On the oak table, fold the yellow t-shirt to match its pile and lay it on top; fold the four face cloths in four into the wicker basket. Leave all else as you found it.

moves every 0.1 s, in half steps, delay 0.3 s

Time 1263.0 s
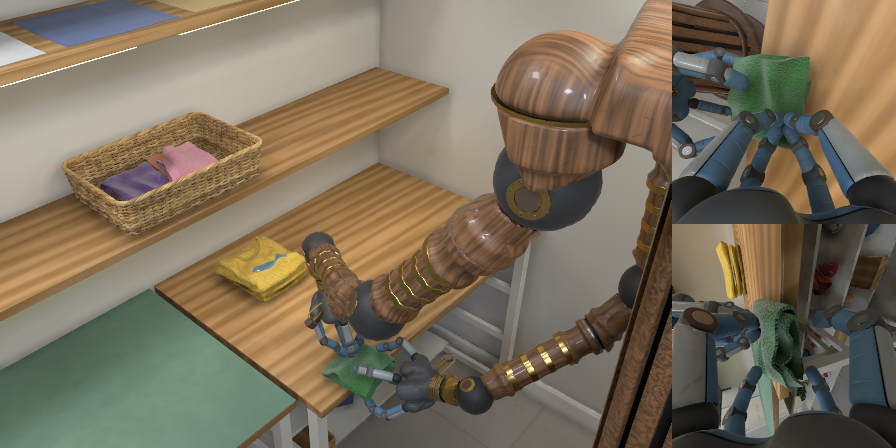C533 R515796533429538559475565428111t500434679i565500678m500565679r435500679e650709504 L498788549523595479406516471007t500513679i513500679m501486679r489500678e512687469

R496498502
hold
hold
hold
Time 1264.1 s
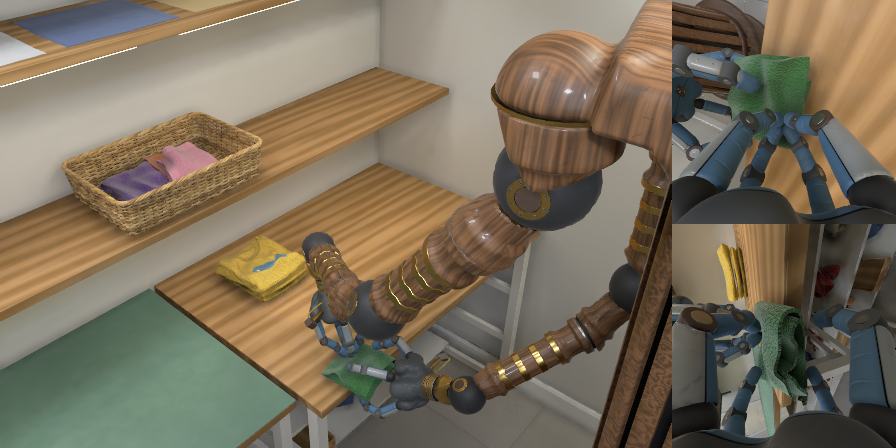C533 R512796535430538561474566429117t500431679i568500679m500568679r432500679e645709505 L498788549523595479406516471007t500513679i513500679m501486679r489500678e512687469

R500502500
R502504500
R502504502
R500504502
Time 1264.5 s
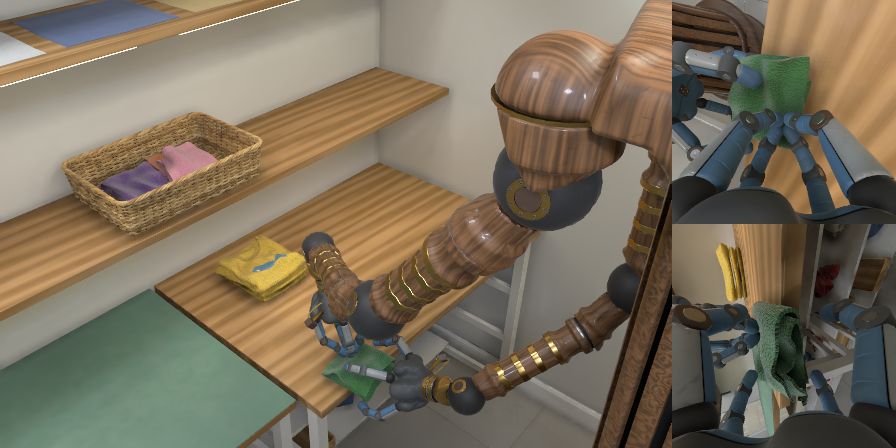C533 R512797536430538561474566429137t500422679i578500679m500578679r422500679e644709505 L498788549523595479406516471007t500513679i513500679m501486679r489500678e512687469

hold
R500502500
hold
hold
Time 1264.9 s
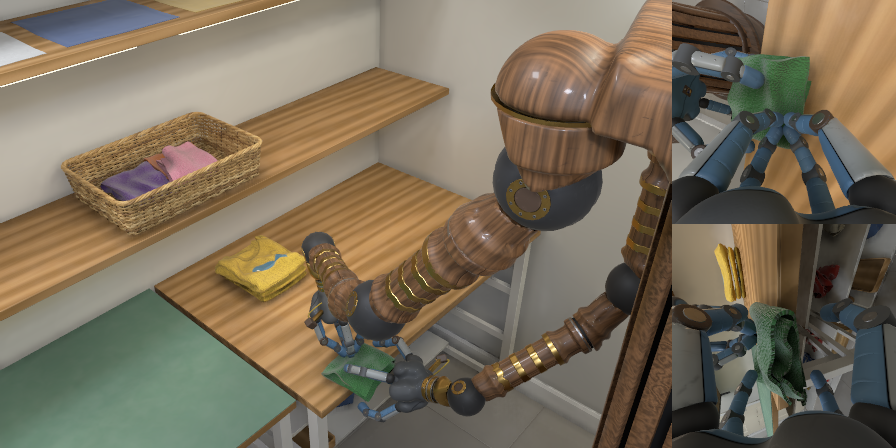C533 R512798536430538561474566429137t500422679i578500678m500578679r422500679e644709506 L498788549523595479406516471007t500513679i513500679m501486679r489500678e512687469

hold
R500496498500506502500t500503500i497500500m500497500r503500500
R500496498500510502500t500506500i494500500m500495500r505500500
R500494498t500505500
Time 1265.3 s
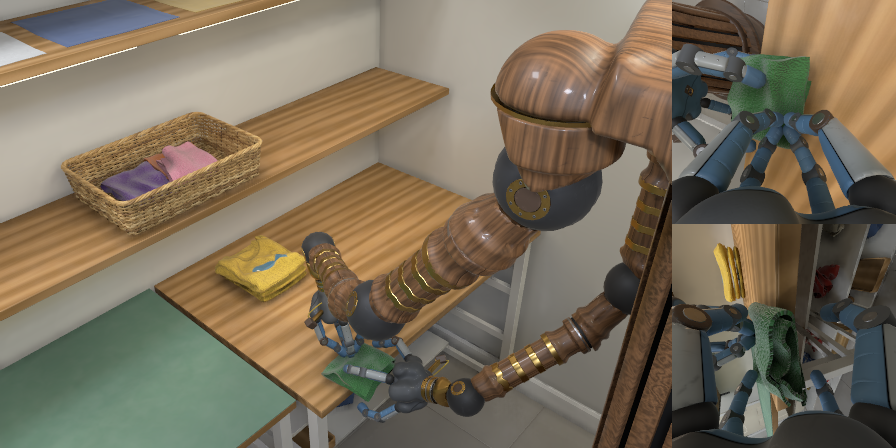C533 R512799536430538561474566429137t500422679i578500678m500578679r422500679e643709506 L498788549523595479406516471007t500513679i513500679m501486679r489500678e512687469

R502494498500502498500t500505500i495500500m500495500r505500500
R502494498t500504500i495500500m500495500r505500500
R504496498t500505500i495500500m500495500r505500500
R504496498t500505500i495500500m500495500r505500500
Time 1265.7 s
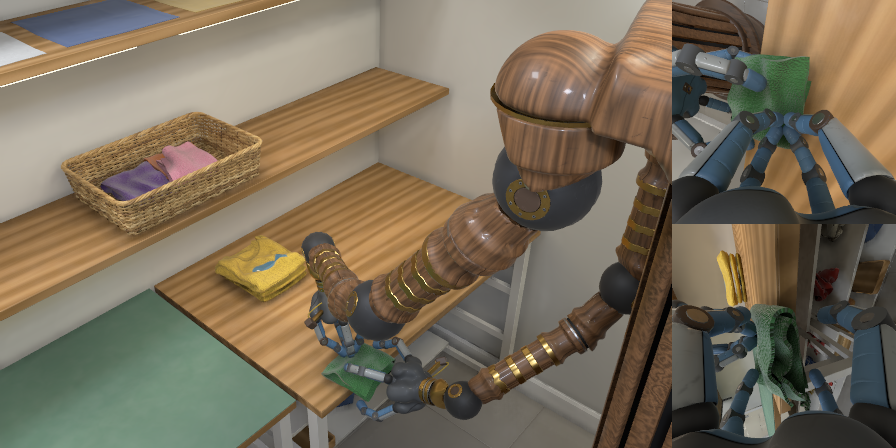C533 R512798536433537564471565430128t500427679i573500678m500574679r426500679e641709506 L498788549523595479406516471007t500513679i513500679m501486679r489500678e512687469

R502494498t500505500i495500500m500495500r505500500
R502494498t500505500i495500500m500495500r505500500
R502494498t500505500i495500500m500495500r505500500
R502494498t500505500i495500500m500495500r505500500
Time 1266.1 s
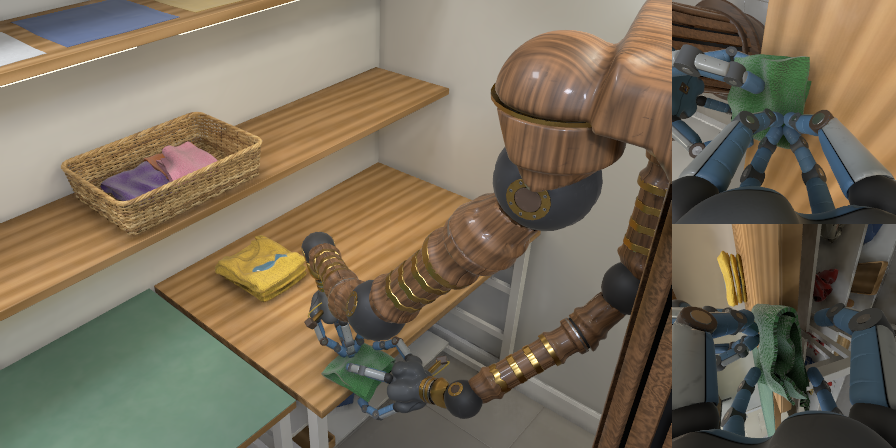C533 R512797536433538564471566430116t500433679i568500678m500568679r432500679e642709506 L498788549523595479406516471007t500513679i513500679m501486679r489500678e512687469

R502494498t500505500i495500500m500495500r505500500
R504496498t500505500i495500500m500495500r505500500
R504496498t500505500i495500500m500495500r505500500
R502494498t500505500i495500500m500495500r505500500
